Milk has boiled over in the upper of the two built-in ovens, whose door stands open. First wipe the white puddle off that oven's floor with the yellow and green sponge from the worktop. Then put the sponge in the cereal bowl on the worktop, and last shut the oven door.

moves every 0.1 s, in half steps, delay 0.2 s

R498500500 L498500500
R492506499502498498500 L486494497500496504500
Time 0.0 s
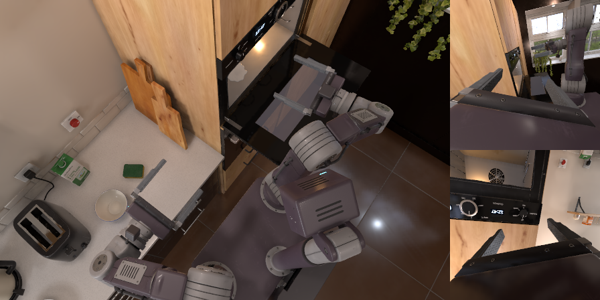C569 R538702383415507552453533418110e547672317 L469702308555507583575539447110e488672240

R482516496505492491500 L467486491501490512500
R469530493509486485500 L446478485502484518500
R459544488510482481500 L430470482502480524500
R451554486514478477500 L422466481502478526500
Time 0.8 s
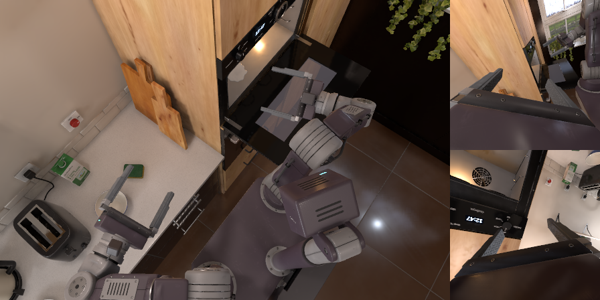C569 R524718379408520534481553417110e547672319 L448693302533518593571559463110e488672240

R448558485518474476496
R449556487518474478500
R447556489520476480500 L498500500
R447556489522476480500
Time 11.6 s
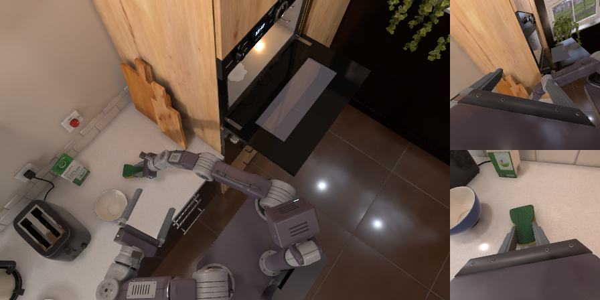C569 R384884367429570500500500600036e478796345 L445741301529518594571562466110e488722240

R526434498499500488500
R524438498499500488500
R520450500501500490500
R514472499
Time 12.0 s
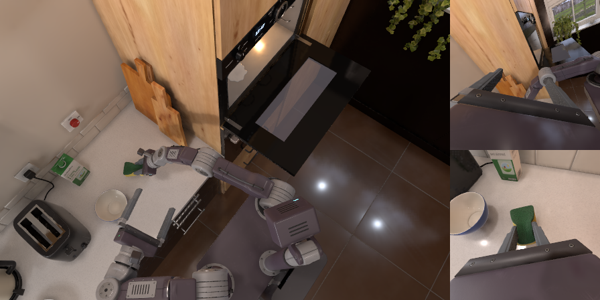C569 R388871367434575500500500600036e479781345 L445741301529518594571562466110e488722240

hold
hold
hold
R518484498498500498500
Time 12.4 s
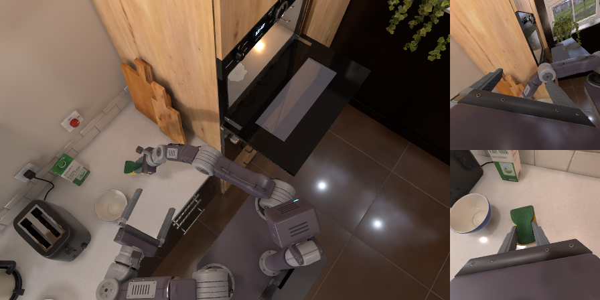C569 R390868366436577501500499600036e480777345 L445741301529518594571562466110e488722240

R538468497496502496500
R562450496495502492500
R580438495495502490500
R590432492495504490500
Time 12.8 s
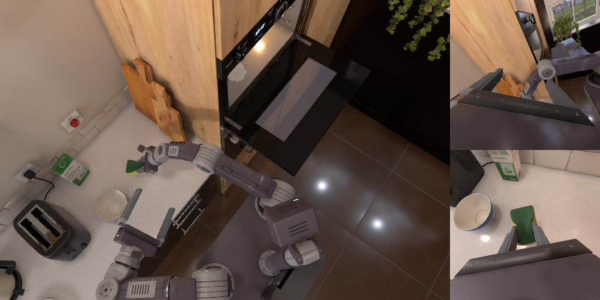C569 R396862366438579500501502600036e483768345 L445741301529518594571562466110e488722240

R596432491495504490500
R598432491495504490500
R596430491493504493500
R596430491493504493500
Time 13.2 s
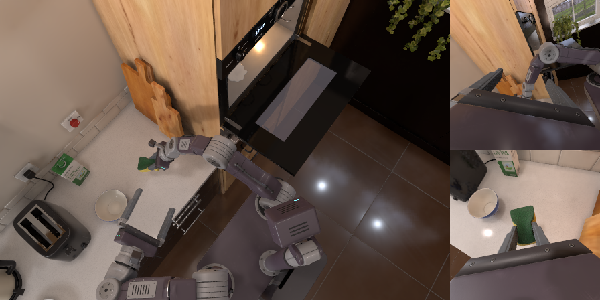C569 R417846365443582499505505600036e495748342 L445741301529518594571562466110e488722240

R597432489495504494500
R597434489495504494500
R598434491496504496500
R598436493496504496500
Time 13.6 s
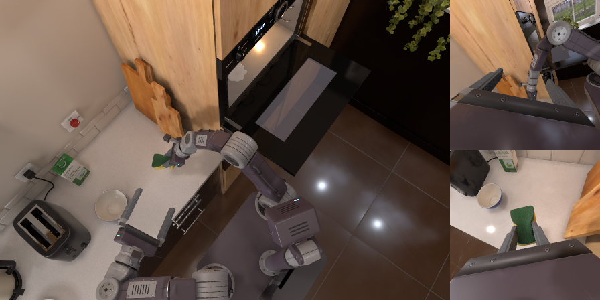C569 R435833363445584498508508599036e511733337 L445741301530518594571562466110e488722240

R598436493496506496500
R598436497496506498500
R597436501494504499500
R597438507494504499500
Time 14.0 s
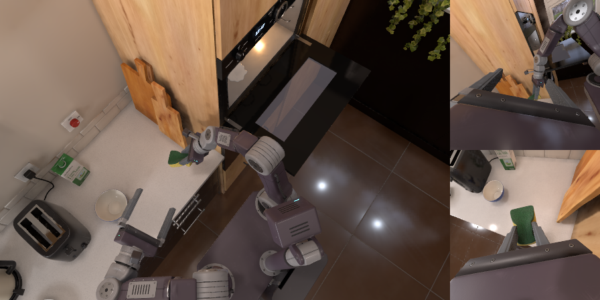C569 R455819362445584498512510599036e530724328 L445741301529518594571562466110e488722240

R595438512496506496500
R594436516496508496500
R594434520498508498500
R593434526498508498500
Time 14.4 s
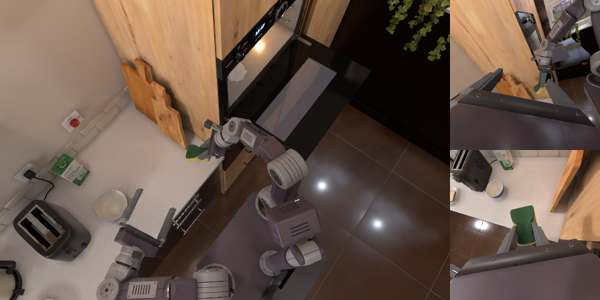C569 R475805364446584497516514598036e542722316 L445741301529518594571562466110e488722240

R591436530500508498500
R588438538502510498500
R587438546502512500500
R583438555504514502500
